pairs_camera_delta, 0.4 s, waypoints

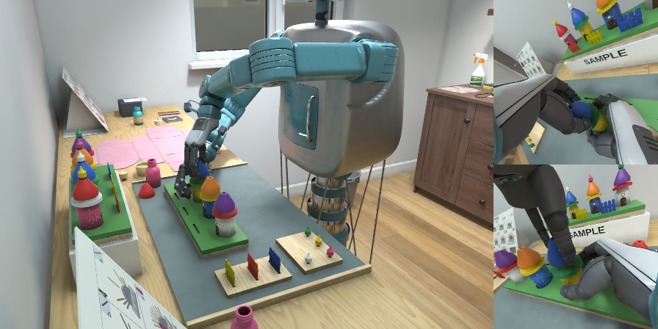R -130 70 1056, 35 76 -55, -92 16 -37, 50, tips 15 14 124, 21 79 126, 4 79 125. L -131 13 1032, 2 94 34, 29 -33 90, 40, tips 17 -18 124, 21 -73 126, 4 -74 125. Base. Camera 520, -1 -93 -37

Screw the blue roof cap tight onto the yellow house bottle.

R: position x=+0 y=+0 z=+0 rotation rx=-0.3 ry=-0.1 rz=+0.4 grip=-1 thumb thumb_x=+0 thumb_y=+0 thumb_z=+0 index index_x=+0 index_y=+0 index_z=+0 middle middle_x=+0 middle_y=+0 middle_z=+0 | L: position x=+0 y=+5 z=+2 grip=-15 thumb thumb_x=+1 thumb_y=-19 thumb_z=-4 index index_x=-1 index_y=+12 index_z=-3 middle middle_x=+1 middle_y=+6 middle_z=-2 | base forward=-1 left=+0 turn_left=+0.0
